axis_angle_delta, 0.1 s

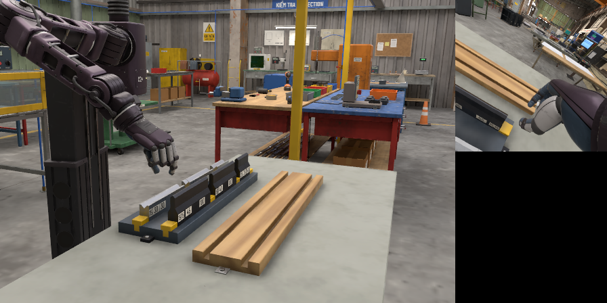R 317 -505 164, 12 18 -98, 95 -32 5, 14, tips 13 21 104, 13 58 105, 5 37 61, -9 34 55, -18 33 49. Base. Camera 542 -1367 404, -10 97 -22, 99 11 2

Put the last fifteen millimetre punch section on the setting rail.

position: -1.3 -2.2 2.9; rotation: 0.74 -0.35 0.57 0.3; gripper: 1.4; thumb: 0.0 -0.1 0.0; index: 0.0 0.1 0.0; middle: 0.0 0.0 0.0; ring: 0.0 0.0 0.0; little: 0.0 0.0 0.0
base: 0.0 0.0 0.0
